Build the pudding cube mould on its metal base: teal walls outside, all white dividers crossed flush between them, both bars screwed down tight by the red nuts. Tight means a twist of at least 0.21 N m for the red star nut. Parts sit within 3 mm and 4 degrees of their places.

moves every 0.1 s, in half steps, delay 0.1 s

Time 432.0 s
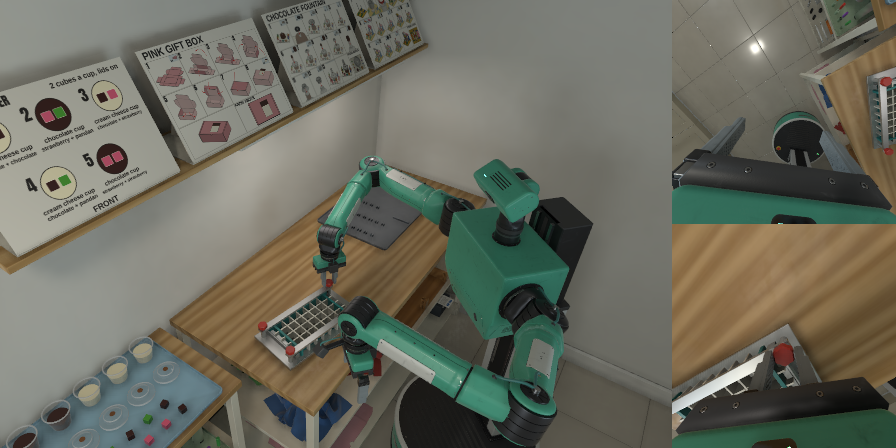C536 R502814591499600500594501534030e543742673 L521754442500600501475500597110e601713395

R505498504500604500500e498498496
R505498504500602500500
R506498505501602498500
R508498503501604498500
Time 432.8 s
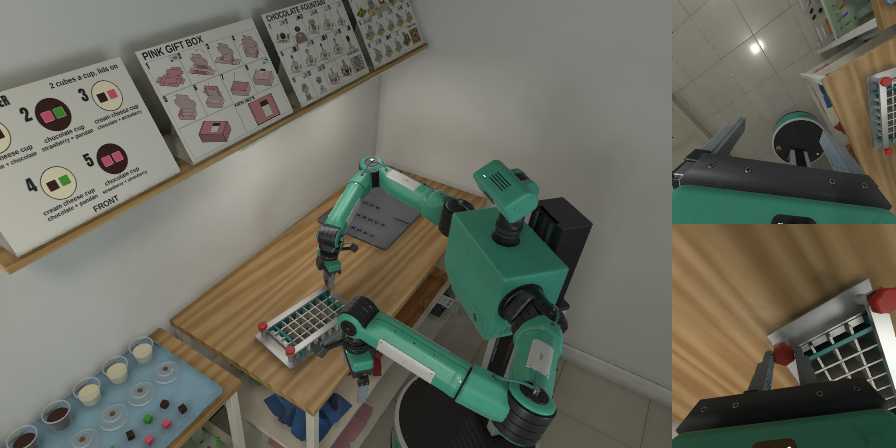C536 R501814591498600500532501405030e543743674 L521754442501600501475500597110e601713395

R509498502500602497500e498502499
R509498502500602497500e498498499
R507498501500604497500
R507498501500604497500
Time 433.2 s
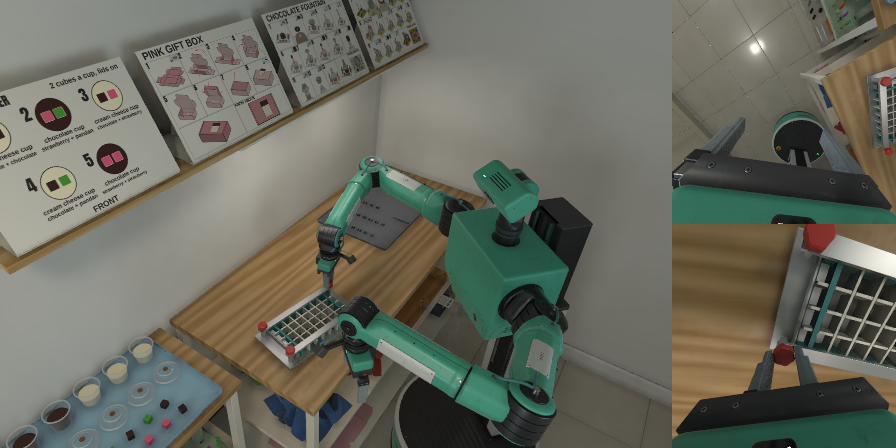C536 R501814591498600500456499410030e543743674 L521754442501600501475500597110e601713395

R507498501500604497500
R508498499501602498500
R508498499501602498500e497502498
R507498498500604497500
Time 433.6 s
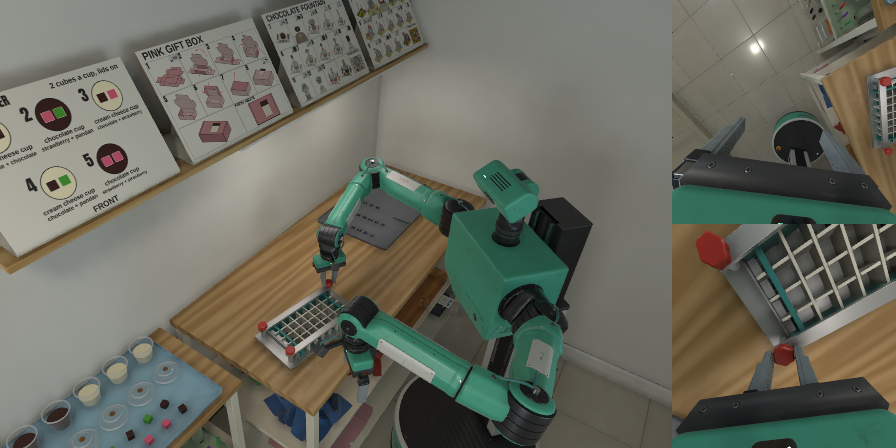C536 R501814591498600500405498468030e543744674 L521754442500600500475500597110e601713395

R506498499500580497500
R506498499498536499500
hold
hold
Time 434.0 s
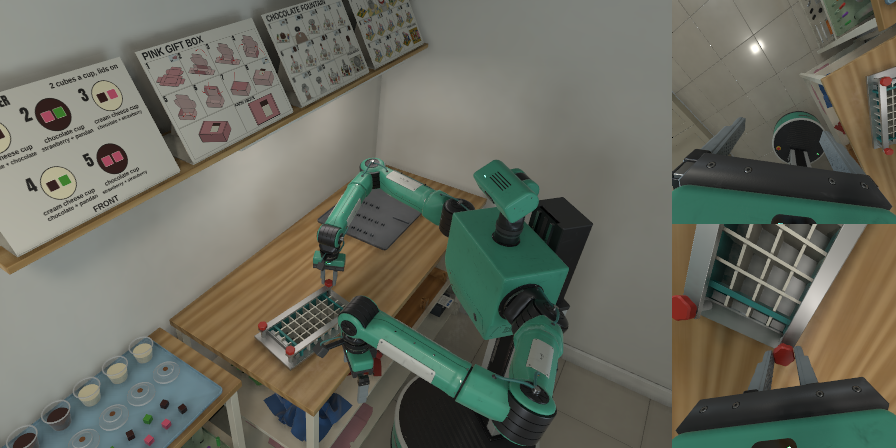C536 R501814591498600500401498514030e544745674 L521754442500600500475500597110e600713395

R506498499501500498510
hold
hold
hold
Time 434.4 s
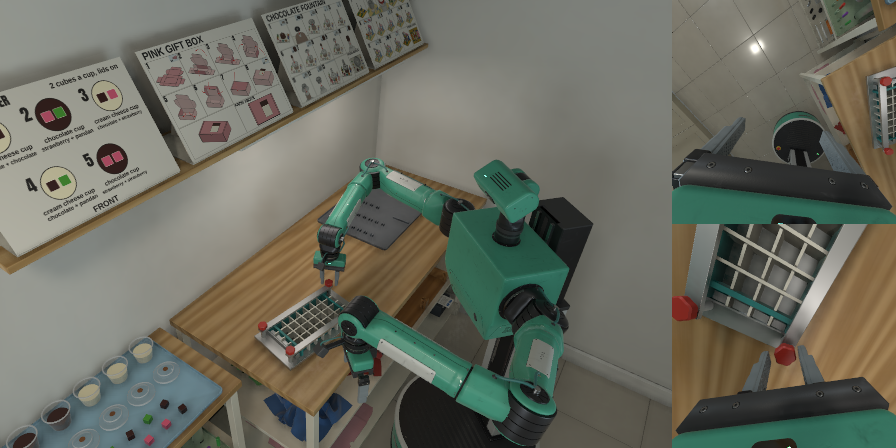C536 R502814591499600500401499514040e543745674 L521754442500600500475500597110e600713395

R501498498500492500500
R501498498500454500500e495494496
R503498500500414500500
R502498501499400502500
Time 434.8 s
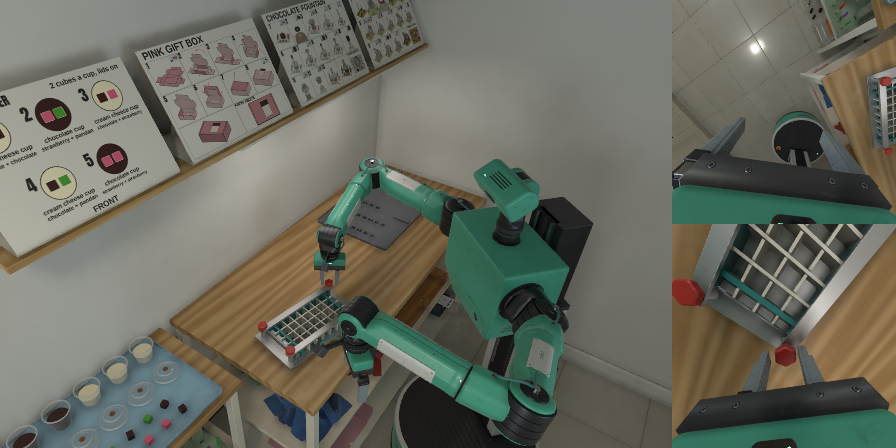C536 R502814591499600500401499490040e543744674 L521754442500600500475500597110e600713395

R502500501500396500500e497498498 Le498502503
R502498501500394500500
R501498498500396500500
R503498500500394500500e497496498
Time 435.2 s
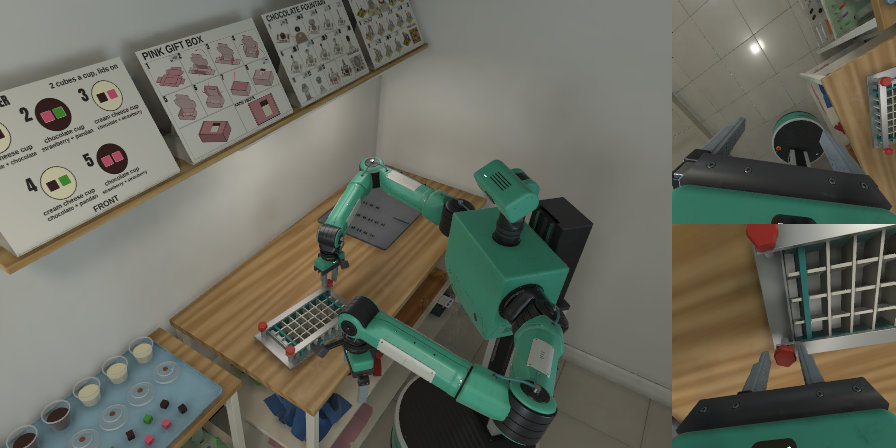C536 R502814591499600500438500421040e543744674 L521754442500600501475500597110e601713395

R503498500499396502500 Le493504502
R502498501499396502500e498498496
R502498501500394500500
R501496498500394500500
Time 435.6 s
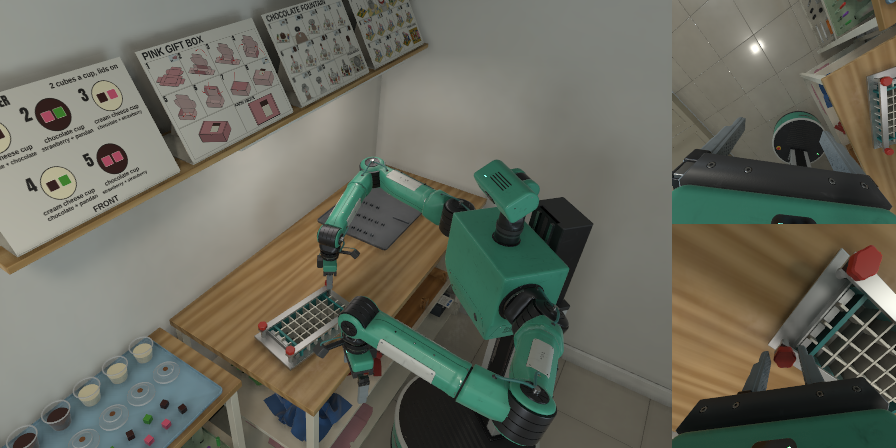C536 R502814591499600500514500401040e543744674 L521754442501600500475500597110e600713395

R503500500500396500500e497494495
R503498500500396500500
R501496498499396502500
R502498501499394502500
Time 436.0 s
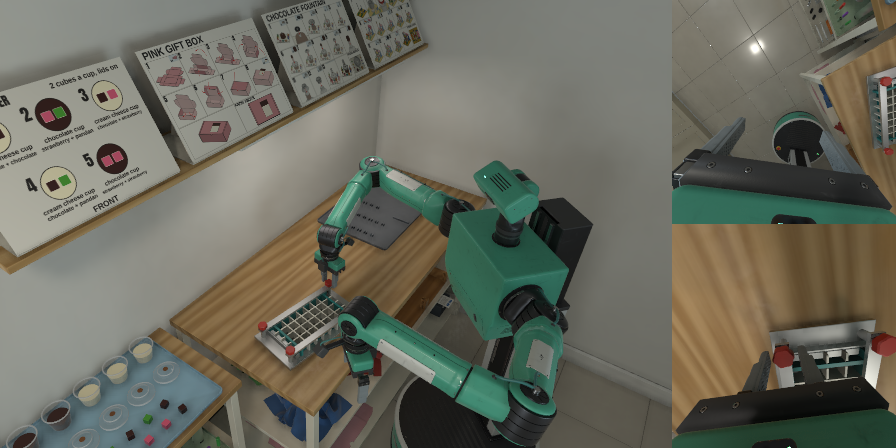C536 R502814591499600501581501441040e543743673 L521754442500600501475500597110e600713395

R502500501500394500500e497496498
R503498500500394500500
R501498498500396500500
R503500500500394500500
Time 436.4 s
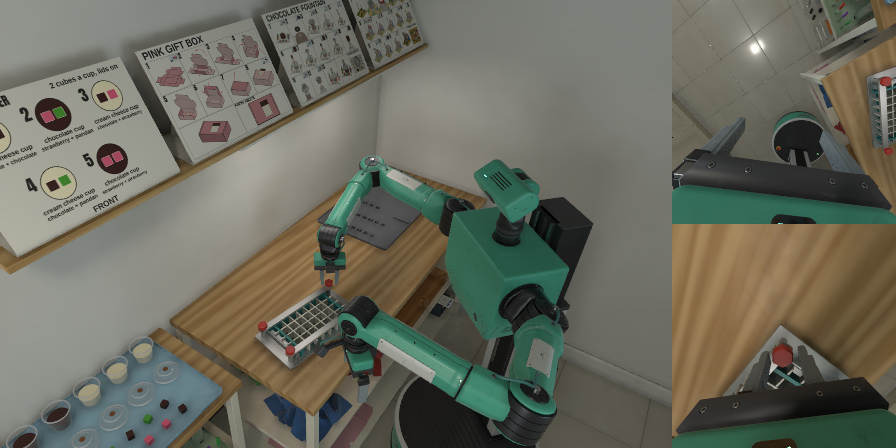C536 R502814591499600500599501517040e543742674 L521754442500600500475500597110e600713395

R502498501500394500500e497494498 Le496502502
R502498501500396500500
R501496498500392500500
R503498500500394500500
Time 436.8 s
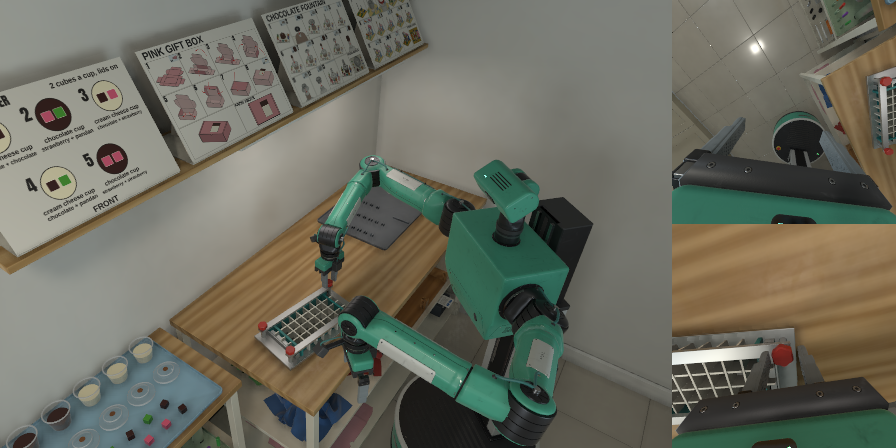C536 R502814591499600500555500583040e543742674 L521754442500600500475500597110e600713395

R502498501500396500500e498496499
R502498501500394500500
R501498498500402500500
R503498500500438500500
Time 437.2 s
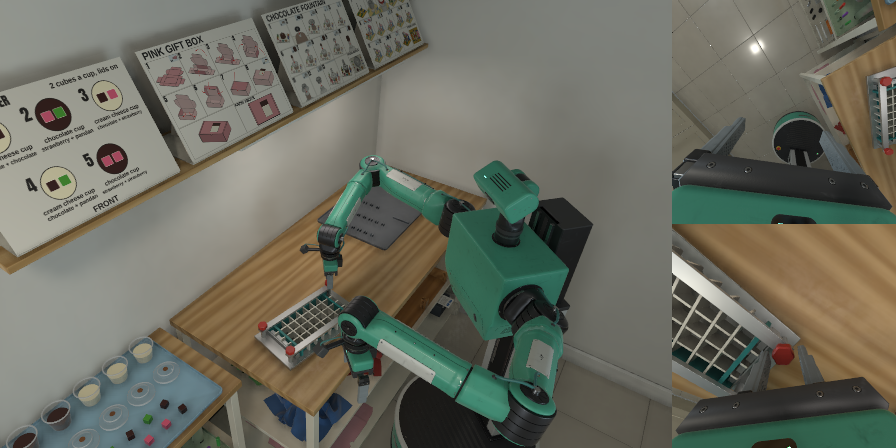C536 R502814591499600500479500598040e543742674 L521754442500600501475500597110e600713395

hold
hold
hold
R501498498500500500460
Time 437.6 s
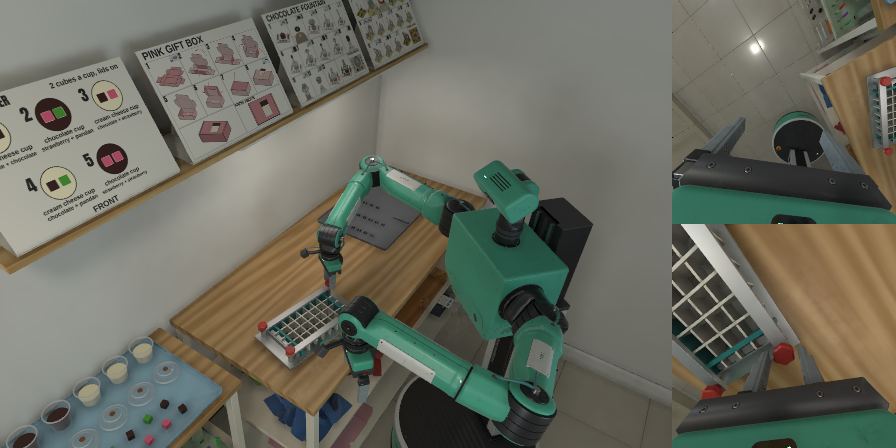C536 R502814591499600500462499593040e543742674 L521754442500600500475500597110e600713395

hold
hold
hold
R501498498499524502500e498494499
R501500498499568502500
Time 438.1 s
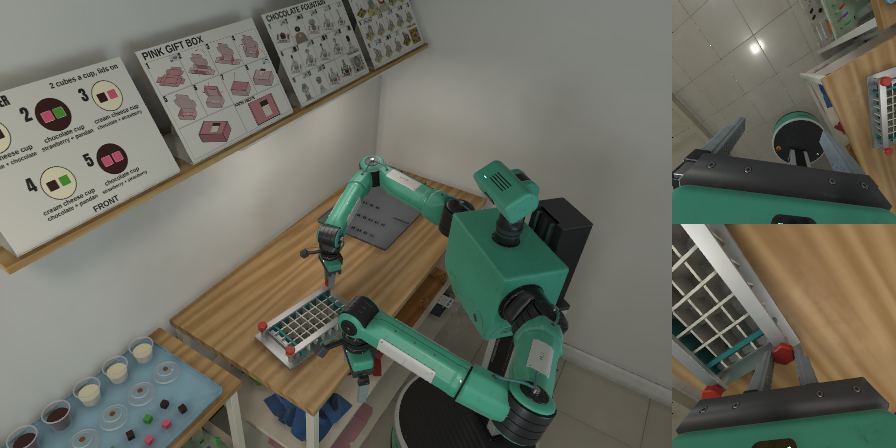C536 R502814591499600500462499593030e543742673 L521754442500600500475500597110e600713395

R502500501500596500500
R502498501500604500500
R502498501500606500500e498500499
R502498501500606500500
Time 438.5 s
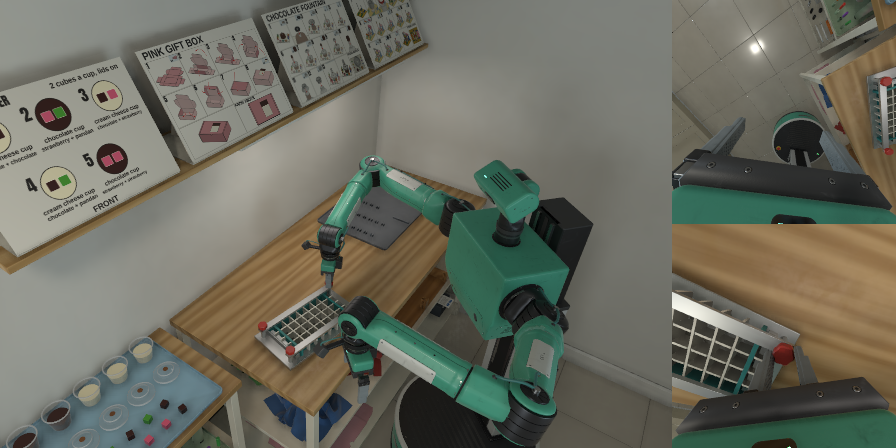C536 R502814591499600500524500597030e543742674 L521754442500600501475500597110e600713395

R500498503500606500500
R502498504500604500500e497500495
R502498504500606500500
R503498505501606498500
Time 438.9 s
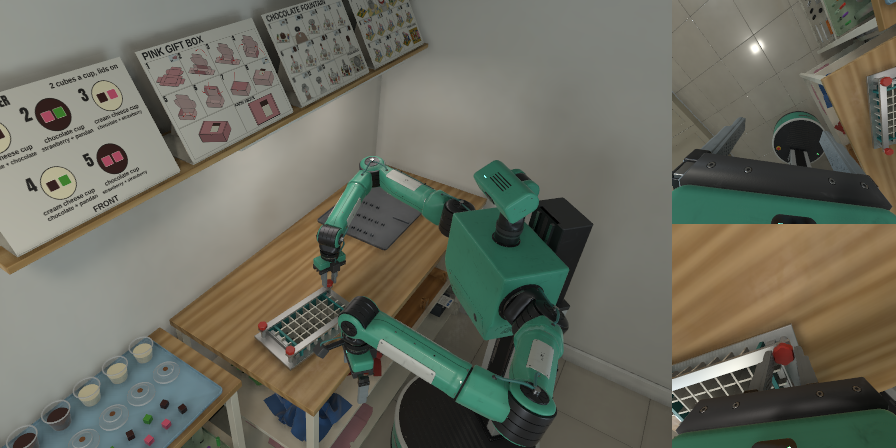C536 R502814591498600500587501550030e543742673 L521754441500600501475500597110e600713395

R503498505501606498500
R506500505501606498500e497498498
R506500505501606498500
R506500505501604498500
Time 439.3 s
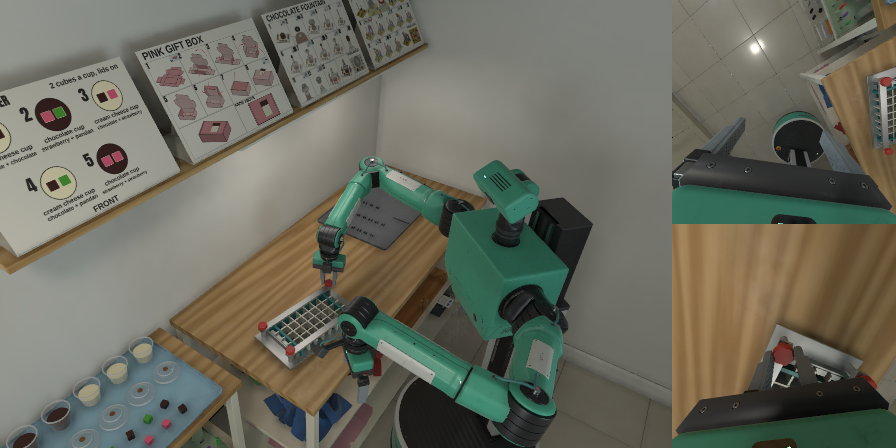C536 R501814590498600500596502472030e543743674 L521754441501600501475500597110e601713395

R509500505501606498500
R509500505501606498500e498502496
R509500505501606496500e497498498
R509498502501604496500e495498496
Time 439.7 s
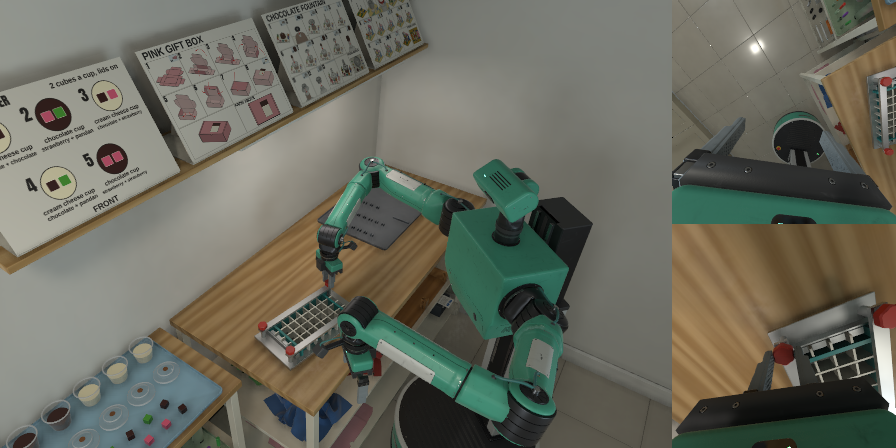C536 R501814591497600500546501411031e543743674 L520754442501600501475500597110e601713395

R509498502501604498500
R507498501501606498500
R504498501500606497500
R504498501500604497500e498500499
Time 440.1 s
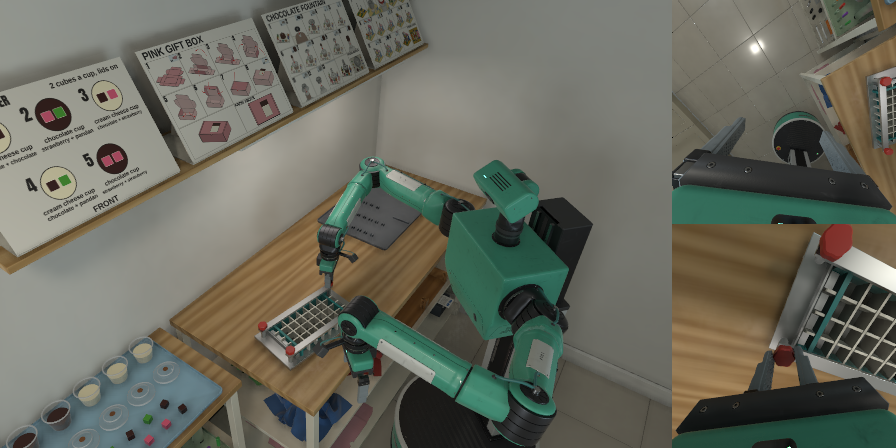C536 R502814591498600500468500405030e543744674 L521754442500600501475500597110e600713395

R503498502500606500500
R505498504500606500500
R505498504501606498500
R506498502501606498500e496500499
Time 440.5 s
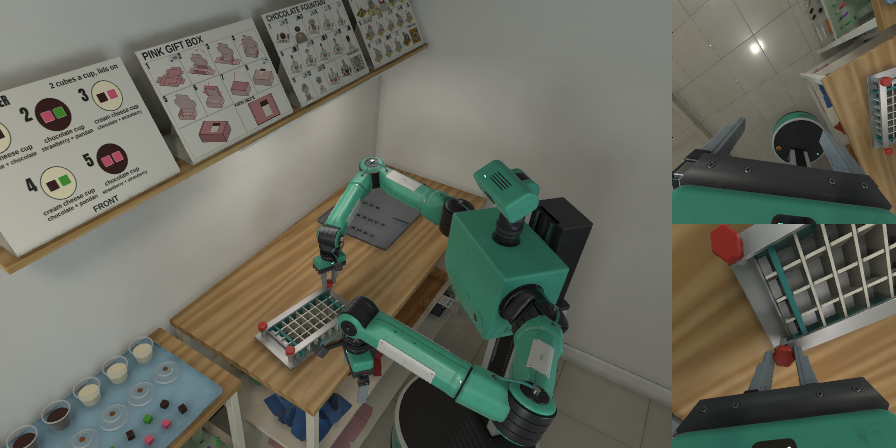C536 R501814591498600500410499457030e543744674 L521754442500600501475500597110e600713395

R506498502501584498500
R506498502501540498500
hold
hold
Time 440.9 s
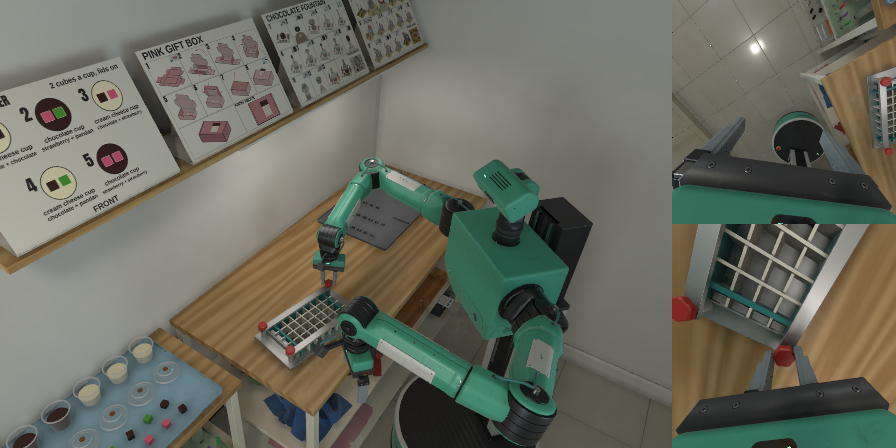C536 R501814591498600500401498513030e543744674 L521754442501600500475500597110e601713395

R506498502501498498511
hold
hold
R503498502500500500500
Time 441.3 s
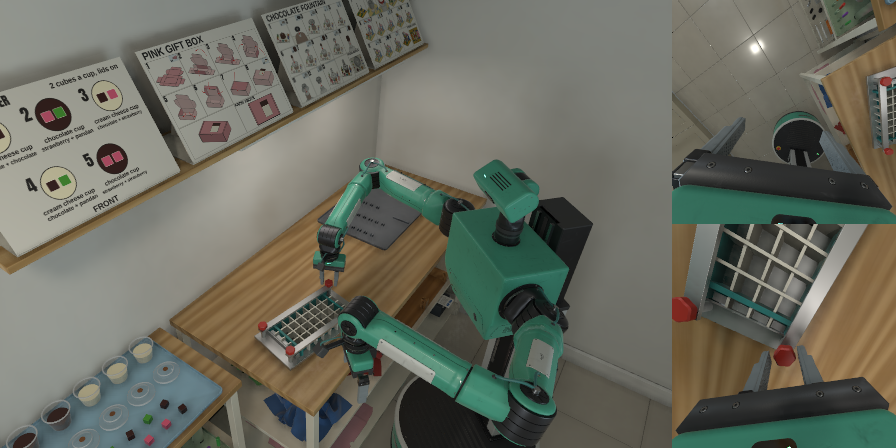C536 R502814591498600500401498514041e543745674 L521754442500600500475500597110e600713395

R502500501500494500500
R501500498500456500500
R501498498500416500500e494498498
R502498501500402500500
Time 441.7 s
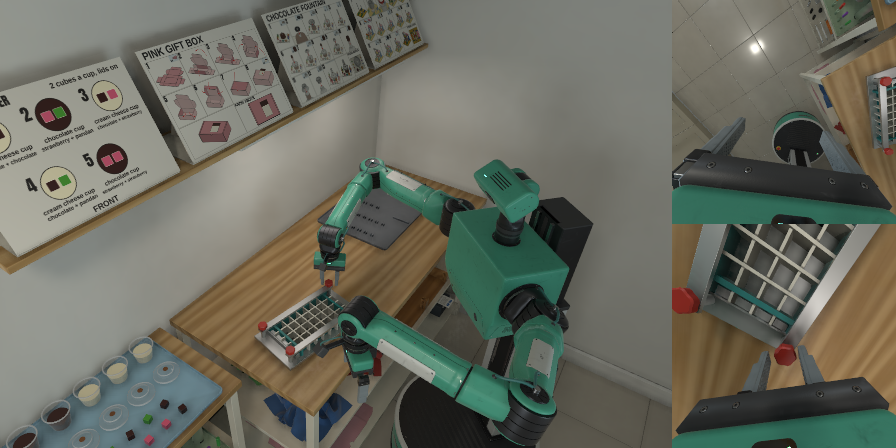C536 R502814591499600500400499499041e543745674 L521754442500600500475500597110e600713395

R502498501500398500500
R503498500500398500500e497494498 Le496502502
R503498500500398500500
R503498500500398500500
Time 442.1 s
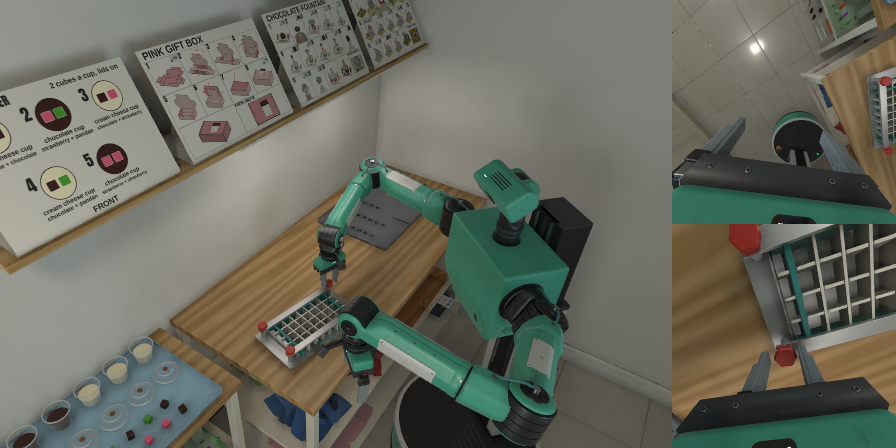C536 R502814591499600500428500430041e543744674 L521754442500600500475500597110e600713395

R503498500500398500500
R500498500499398502500e498498496
R500498500499398502500
R503498500500396500500
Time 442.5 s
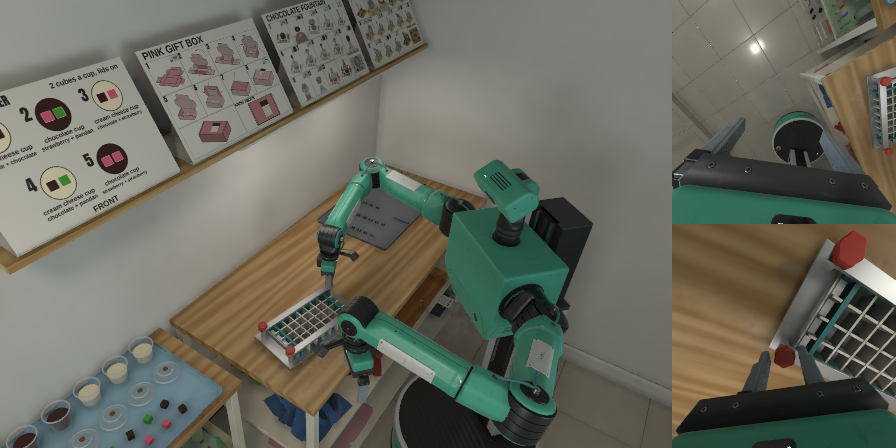C536 R502814591499600500498500400041e543744674 L521754442500600500475500597110e600713395

R503498500500398500500e497494495
R503498500500398500500
R503498500500398500500
R502498501500398500500
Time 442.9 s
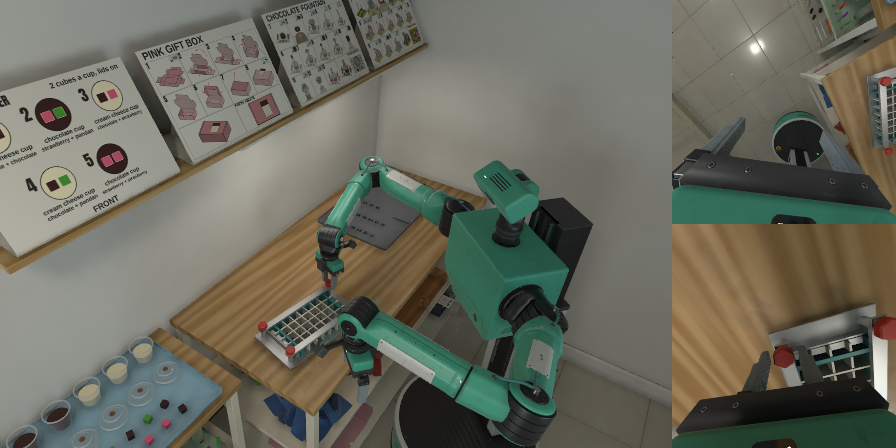C536 R502814591499600501569501428041e543743673 L521754442500600500475500597110e600714395

R502498501499398502500e497496495
R503498500500398500500
R501498498500396500500
R500500500500396500500
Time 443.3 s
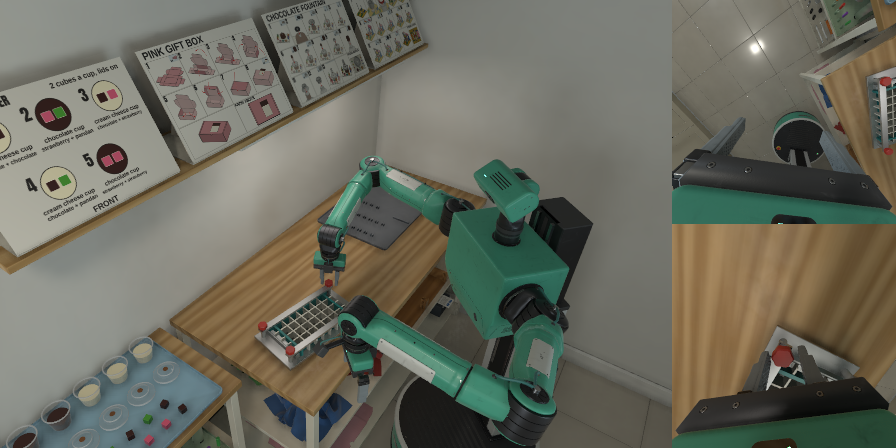C536 R502814591499600501600501497041e543742674 L521754442500600500475500597110e600713395

R502498501500398500500e498496499
R503498500500400500500
R501496498500398500500
R502498501500398500500e497496498 Le495502503
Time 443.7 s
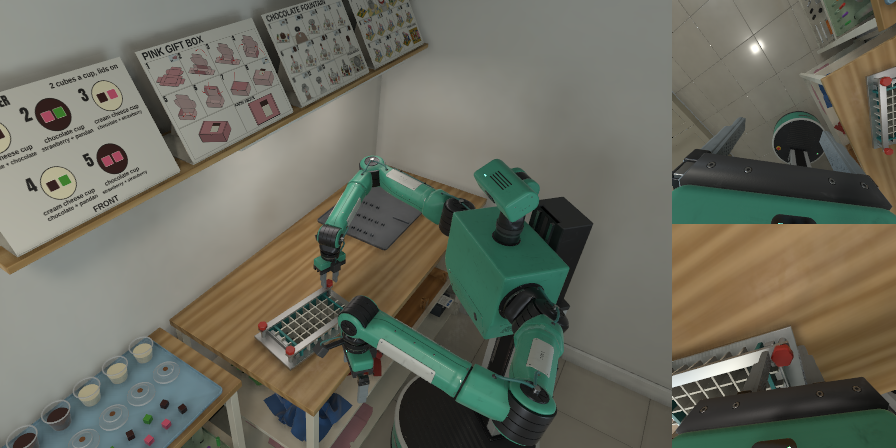C536 R502814591498600501572501569041e543742673 L521754442500600500475500597110e600713395

R502498501500398500500
R503498500500398500500
R503498500500398500500
R503498500500398500500e497496498
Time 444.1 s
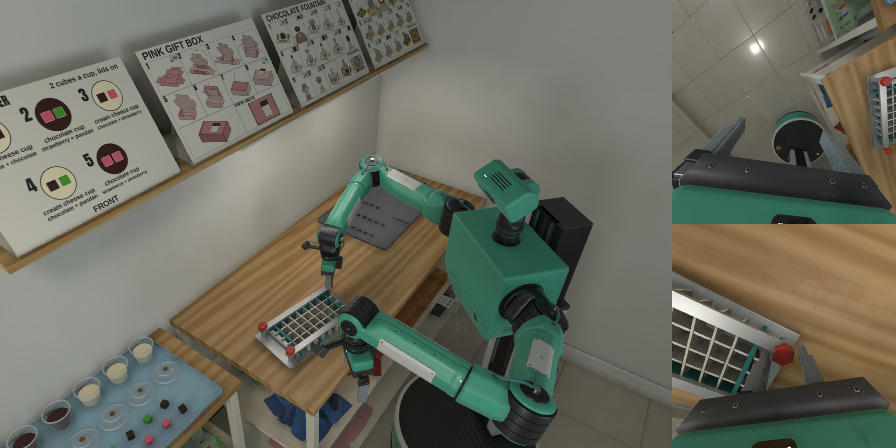C536 R502814591498600500503500600041e543742674 L521754442500600500475500597110e600713395

R503498500500404500500
R502498501500440500500
R502500501
R501498498500498500500
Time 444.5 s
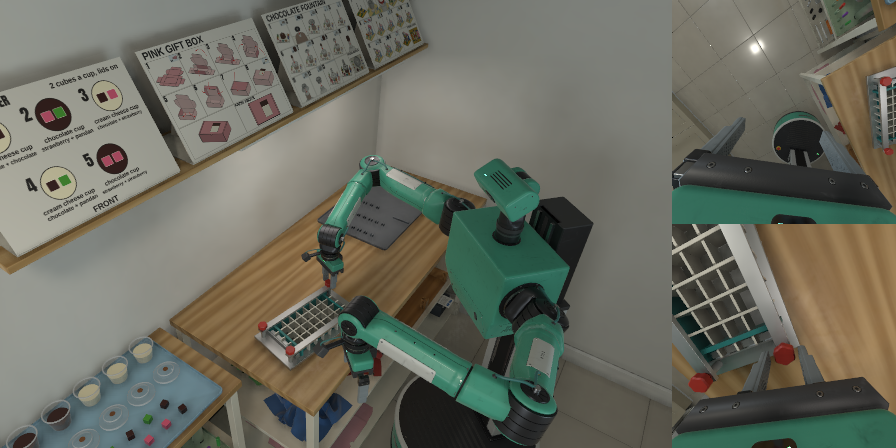C536 R502814591499600500442499582041e543742674 L521754442500600500475500597110e600712395

R501498498
R502498501500500500460
hold
hold
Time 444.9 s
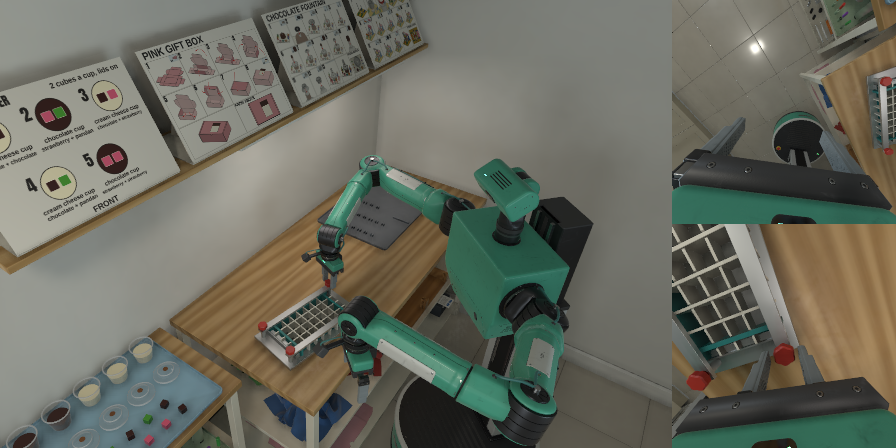C536 R502814591499600500441499581038e543742674 L521754442500600501475500597110e600712395

hold
R503498500500508500500
R503498500500544500500
R503498500500582500500e495498496 Le498500503
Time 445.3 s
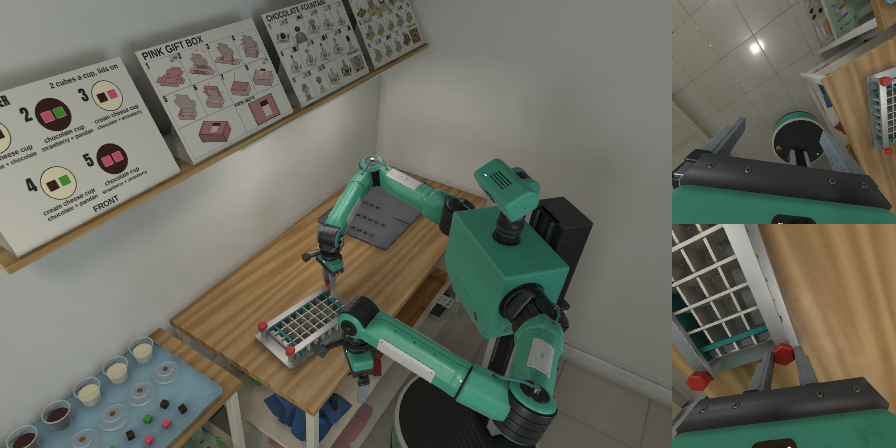C536 R502814591499600500443499582030e543742674 L521754442500600500475500597110e600712395

R503498500500600500500
R503498500500604500500
R502498501500604500500
R502498501500604500500e495498493
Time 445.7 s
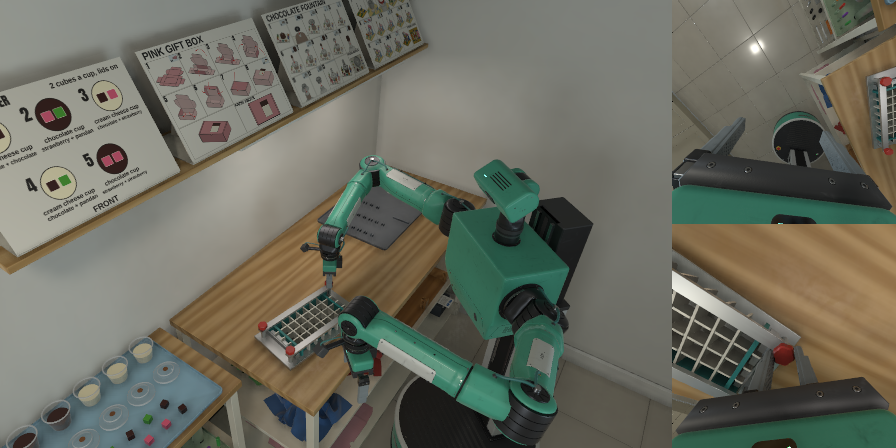C536 R502814591499600500509500600030e543742674 L521754442500600501475500597110e601712395

R503498502500604500500
R503498502500602500500
R503498502501602498500
R503498502501604498500e495502496
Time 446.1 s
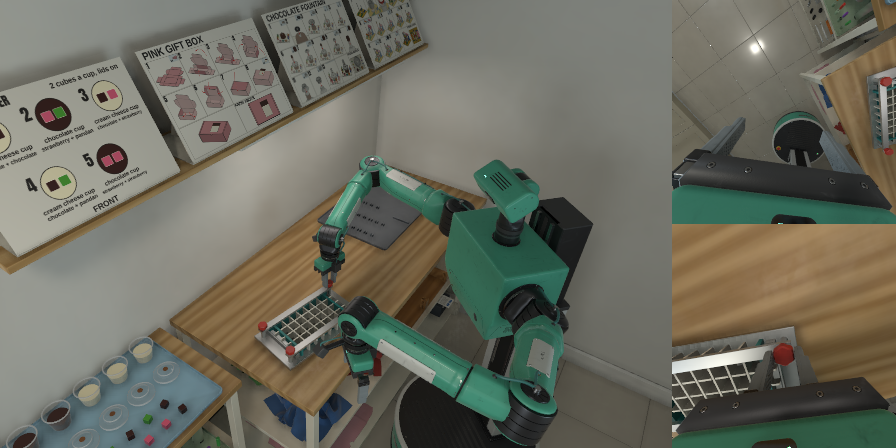C536 R502814591498600500577501564030e543742674 L521754441501600501475500597110e601712395

R505500504500604500500
R505500504500602500500
R505500504501602498500e497500495
R506498505501604498500
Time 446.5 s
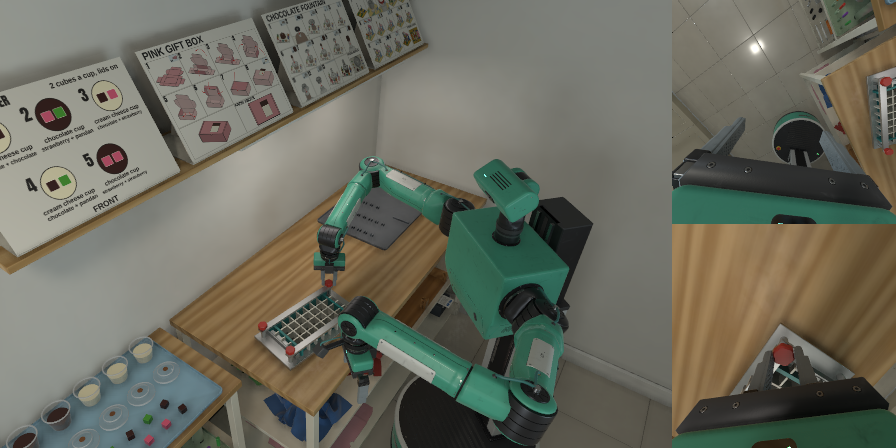C536 R501814591498600500600502491030e543743674 L521754442500600501475500597110e601712395

R506498505501604498500
R508500503500604497500e497500495
R508498503500602497500e497500498
R508498503500604497500e497500495
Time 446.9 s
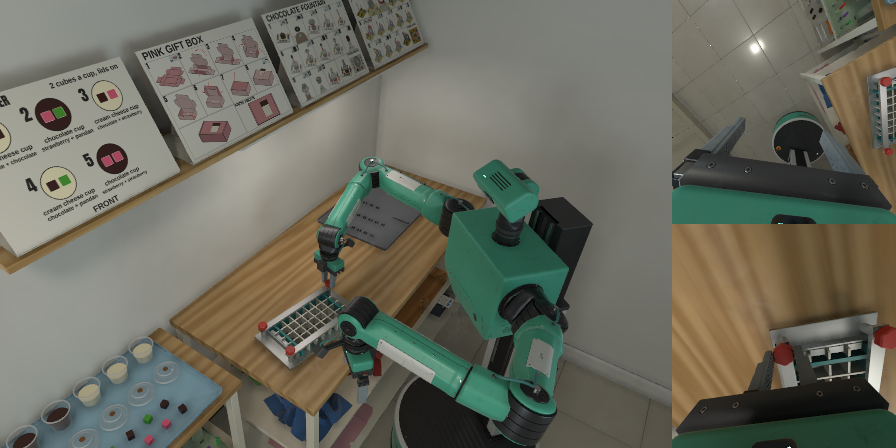C536 R501814591498600500563501423030e543743674 L520754442501600501475500597110e601712395

R509498502501604498500
R507498501501604498500
R502498501500602497500
R502500501501598498500
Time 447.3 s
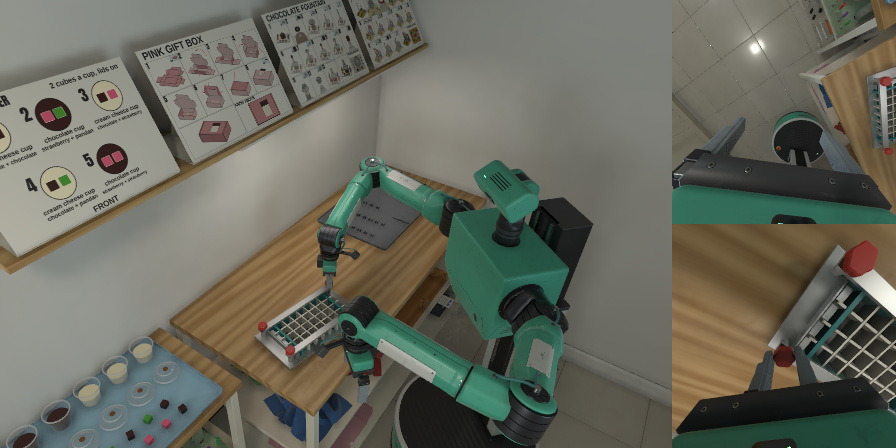C536 R502814591498600500490500401030e543744674 L521754442500600500475500597110e601713395

R500500503500562500500e498498496
R502500504500522500500
hold
hold
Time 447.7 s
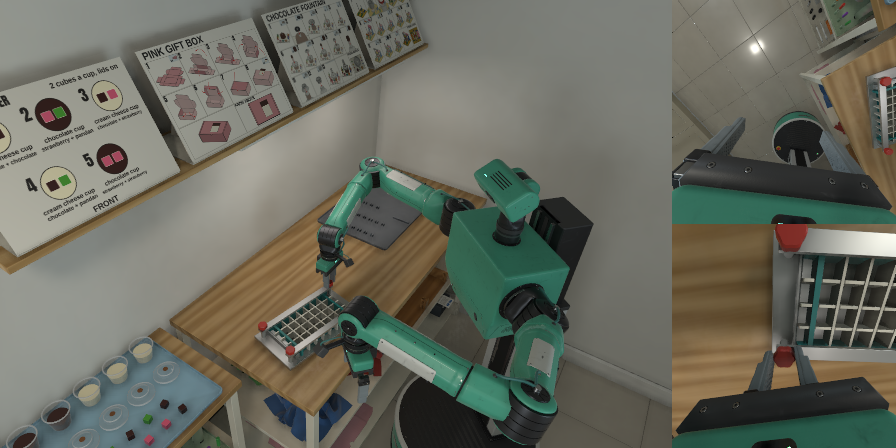C536 R502814591499600500447499415030e543744674 L521754442500600501475500597110e601712395

R502500504502526501500
R502500504502548501500
R502498504501536498500
hold
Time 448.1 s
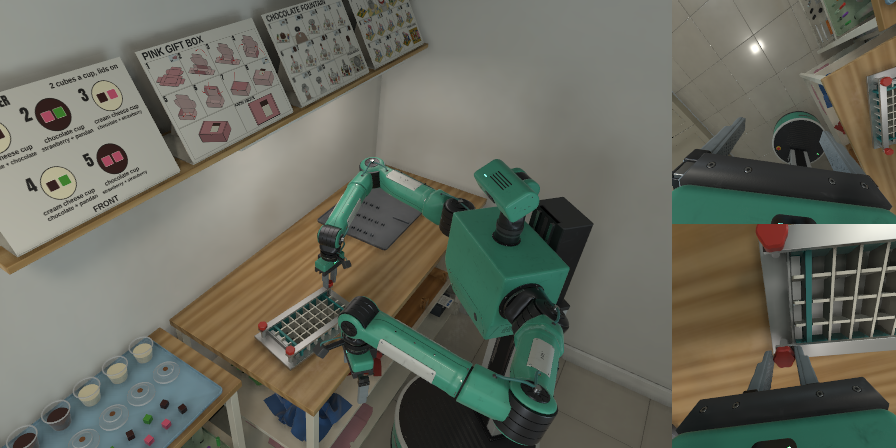C536 R502814591498600500433499426031e543744674 L521754442500600501475500597110e601712395

hold
R502498504502500501510
R502498504502500501509
R502498501500500500500
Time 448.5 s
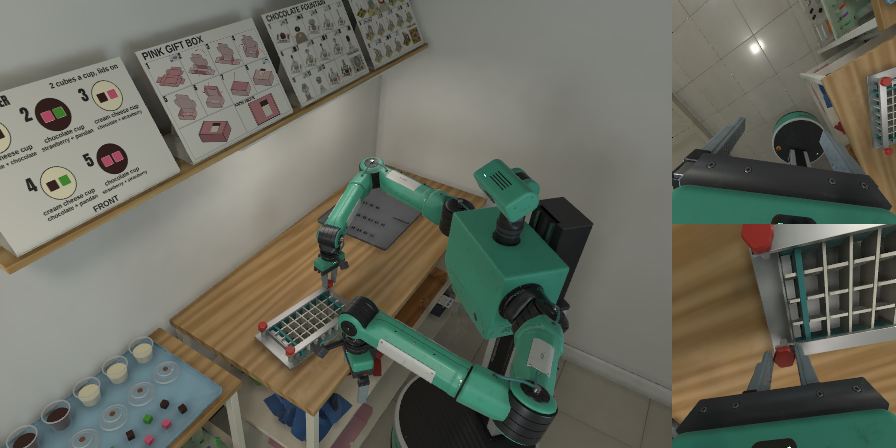C536 R502814591499600500429499430040e543744674 L521754442500600501475500597110e601712395

hold
R501494498
R503472500
R502444501
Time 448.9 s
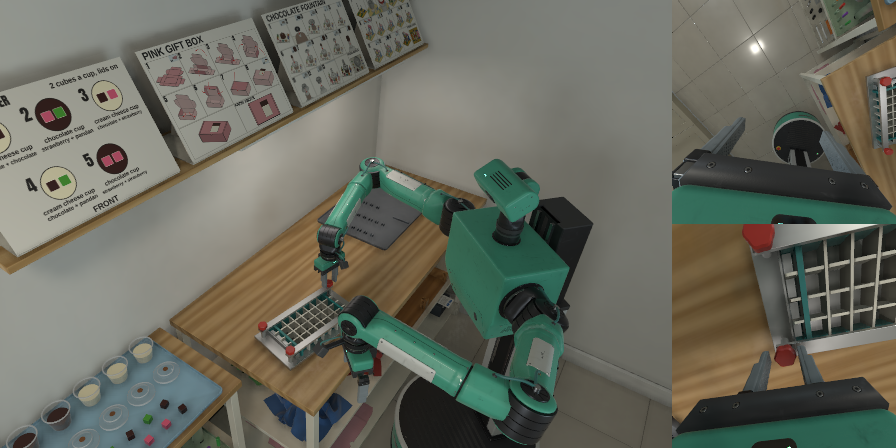C536 R502814591499600500429499430039e543744674 L521754442500600500475500597110e601712395

R503418502
R505402509e511468509
R512402527e525468520
R519412546
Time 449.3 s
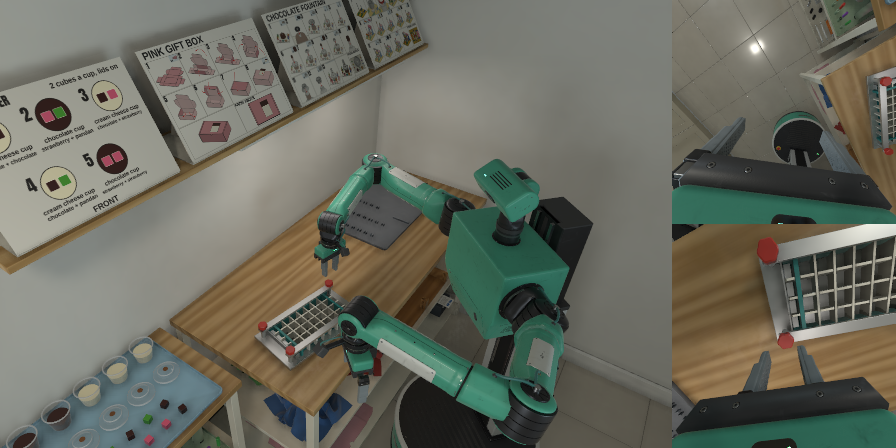C536 R502798592499600500429499430039e545739675 L521754442501600500475500597110e601712395

R529432569
R535456584
R539478592
R539490595
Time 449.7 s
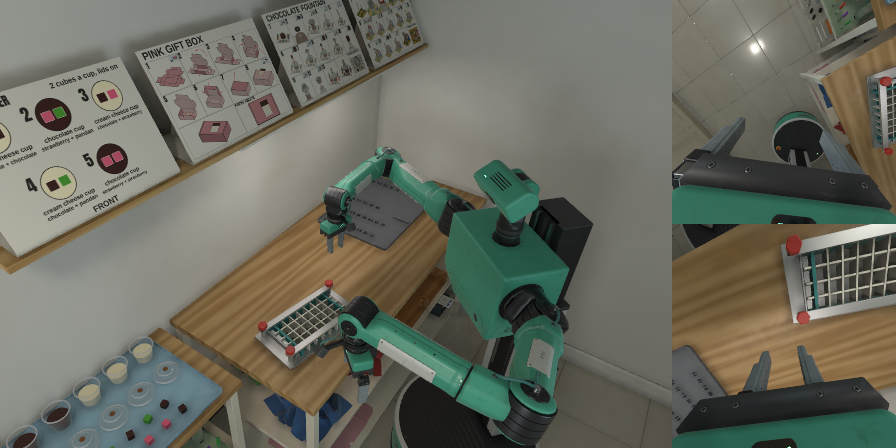C536 R508783607498600500429499430039e558738685 L521754442500600501475500597110e601712395

R539498595
R537500588500500500500
R530498572
R523498551
